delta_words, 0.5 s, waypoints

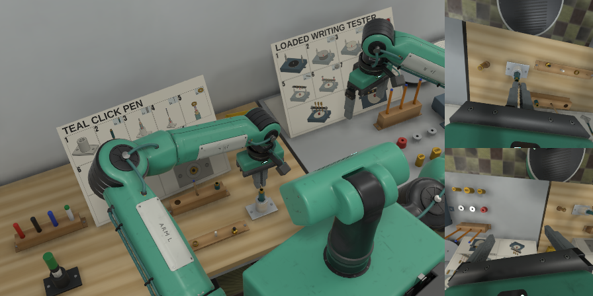R 323 965 1011, 0 100 0, -79 0 -61, 110. L 42 1088 857, -1 100 0, -92 -1 -40, 6. Camera 2035, -4 74 67, 100 5 0

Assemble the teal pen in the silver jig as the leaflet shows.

R up 1 near 1 L right 6 down 6 away 2 tipaway 0 open 1
